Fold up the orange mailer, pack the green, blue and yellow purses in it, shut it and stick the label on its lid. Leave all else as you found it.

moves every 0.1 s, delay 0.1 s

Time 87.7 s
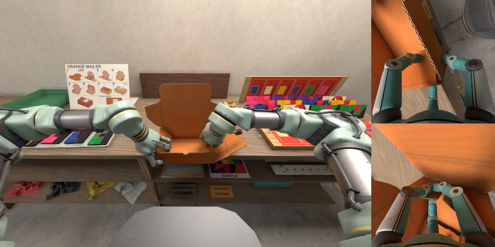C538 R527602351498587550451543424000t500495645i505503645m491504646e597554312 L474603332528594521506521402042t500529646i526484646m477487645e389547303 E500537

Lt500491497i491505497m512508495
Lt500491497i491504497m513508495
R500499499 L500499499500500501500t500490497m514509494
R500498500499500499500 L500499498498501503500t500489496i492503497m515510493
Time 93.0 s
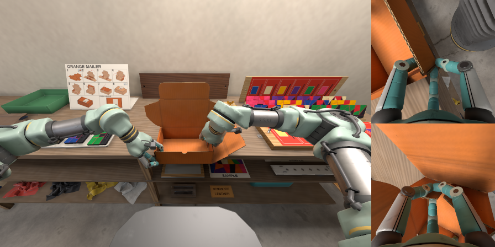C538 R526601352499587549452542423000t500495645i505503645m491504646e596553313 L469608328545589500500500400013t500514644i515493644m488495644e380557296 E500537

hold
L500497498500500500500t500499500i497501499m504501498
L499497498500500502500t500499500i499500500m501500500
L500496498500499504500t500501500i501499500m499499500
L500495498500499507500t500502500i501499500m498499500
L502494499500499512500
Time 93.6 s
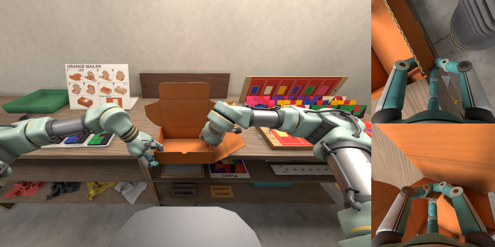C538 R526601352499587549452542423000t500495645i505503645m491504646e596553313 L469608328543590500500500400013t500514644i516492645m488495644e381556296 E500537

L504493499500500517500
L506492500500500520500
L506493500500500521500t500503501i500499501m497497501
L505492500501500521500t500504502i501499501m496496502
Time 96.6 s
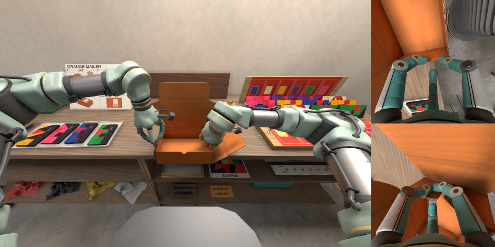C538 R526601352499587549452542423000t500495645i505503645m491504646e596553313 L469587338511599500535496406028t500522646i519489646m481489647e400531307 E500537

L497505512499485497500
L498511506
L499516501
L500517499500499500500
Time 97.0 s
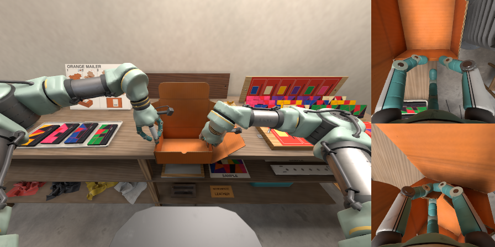C538 R526601352499587549452542423000t500495645i505503645m491504646e596553313 L468589342514599500549493413028t500522646i519489646m481489647e398534307 E500537

L500515499
Lt500501501m501500500
Lt500498500i495503499m505503498
Lt500493498i489506496m511507495
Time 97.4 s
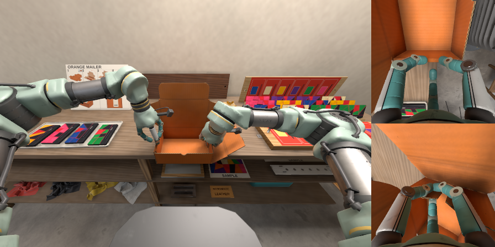C537 R526601352499587549452542423000t500495645i505503645m491504646e596553313 L468590342515599501549493413028t500522645i519489646m482489647e398536308 E500537

Lt500488495i483509492m516510491
Lm513507493
Lt500503503i508495504m490494504
Lt500508506
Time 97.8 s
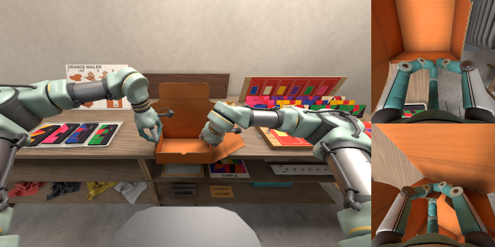C537 R526601352499587549452542423000t500495645i505503645m491504646e596553314 L468591342515599499549492413003t500514641i507496640m494498640e398537308 E500537

Rt500525481i468482468m536480466 L499502502501498501500t500517507i516490506m483489506
R500498501t500509492i484491485m520490483 L503489501501494499500t500518506i516491504
R500497501t500487500i508505499m496503497 L508481500501485497500t500519506i515491504
R500496500t500478502i519511502m485510500 L513480499502474494500t500516504i511493503
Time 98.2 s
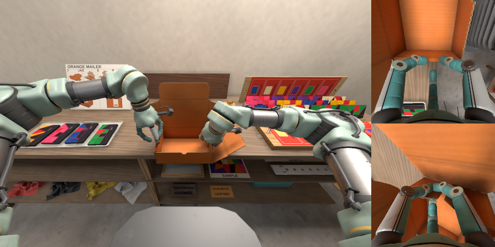C538 R527601352499587549452542423000t500493644i505502644m491504646e596553313 L468590342516599500553492415037t500528647i522487646m478487647e398536307 E500537

R500494498t500477503m483512501 L515483498503464492500t500500499i502499500
R500494497i515509503 L516490498503458490500t500493498i497502500
R500487497t500496501i506504501m494504501 L516493498502456489500t500492498i496502499
R500472496t500501500m499500501 L516495500502455489500
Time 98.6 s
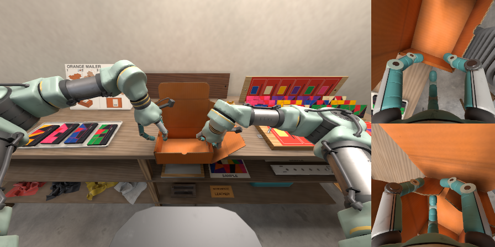C538 R526600352499587549452542423041t500470646i523513647m475515646e596552313 L473585342522597511580488441043t500531648i526485647m476486647e397536307 E500537

R501457495499501501500 L516494500502455489500t500498499
R504451494497503503500m501499500 L517495499502455489500
R510456494492509508500 L517494499502455489500
R519468494486516514500 L518494499502455489500
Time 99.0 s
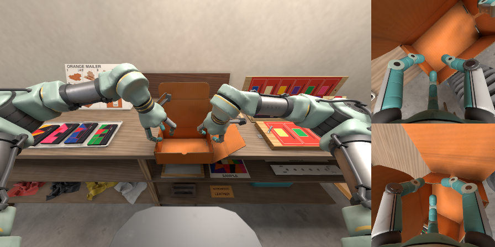C538 R527588350499588547450540423040t500472646i524514647m475514647e596545312 L479583343525594525597478487040t500528647i524485647m476486647e398539307 E500537

R526478494481522520500 L518497500501456489500e518507512
R531485494478525523500 L518504500499456488500e522512514
R532487494477526524500 L518512500495457488500
R532487494477526524500 L517518500492457487500
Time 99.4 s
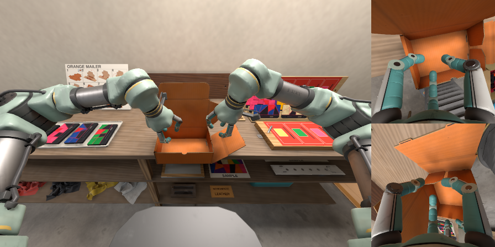C538 R535580348488595530427512433040t500472646i524514647m475514646e603545308 L484583344521591537588466534040t500528647i524485647m476486647e403541311 E500537

R532487494477526524500 L517523500490457486500
R532487493477526524500 L517525500490457486500
R532487493477527524500 L515531502491463487500
R532487493477527524500 L510543506494474491500
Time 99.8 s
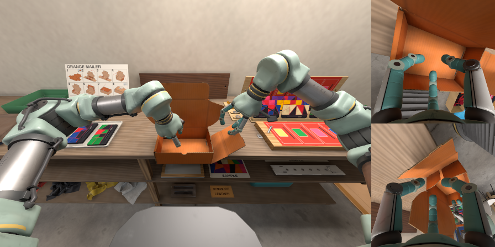C538 R545577346467594511412474459040t500472646i524514647m475514646e612552301 L490591344517592536556461573040t500528647i524485647m476486647e410548315 E500537

R532491494478525525500 L504548508497486495500
R533498494480520527500 L500541506
R536510495484514531500 L499528503
R540524496490508536500 L499518500
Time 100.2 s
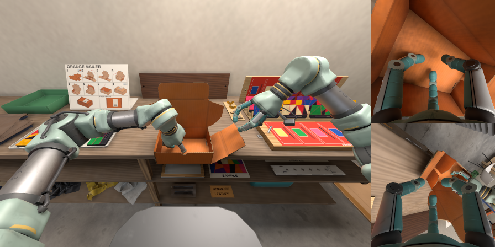C538 R555574344443582501418443493040t500472646i524514647m475514646e620560294 L491605346516592535539461583040t500528647i524485647m476486647e413559317 E500537

R539538497496503538500 L500513499
R532550498500502537500 Lm499499500
R520549500501501529500
R509535501500501518500
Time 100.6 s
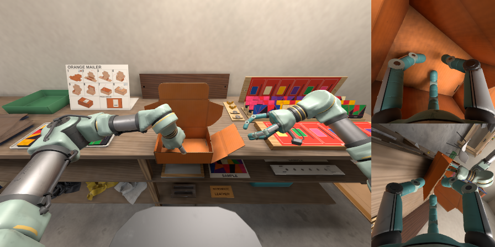C537 R566586344414552500448414500040t500472646i524514647m475514646e628576280 L491608347516592536539461583037t500528647i525489645m478489645e412562318 E500537

Li500496502m497496502
Lm497495502
Li500495503m497495503
Lm497494503
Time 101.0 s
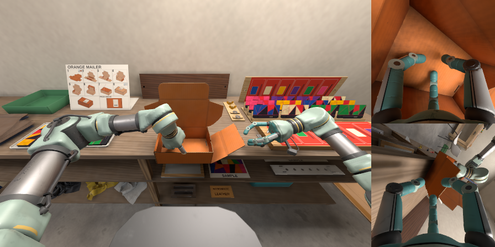C537 R567592344409542500458409500040t500472646i524514647m475514646e629584276 L491608347516592536539461583037t500528647i524488645m477488645e413562318 E500537

Li501494503
Lm497493503
Li501494503
R498499500 Lm496493503
Li501494503
Lm496493503
R498498500 Li502493502m496492503
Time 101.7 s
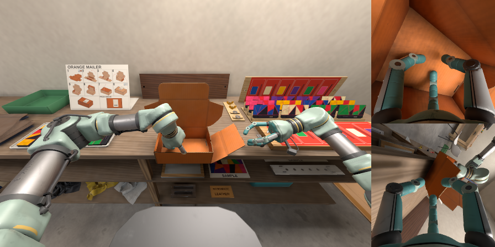C537 R567592344409542500458409500040t500472646i524514647m475514646e629584276 L491607347516592536539461583038t500528647i523487646m477487646e413562318 E500537

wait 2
R483508501500499500500 Li503493503m495492504
R467515503
R456508503
R454491502 Lm493492503
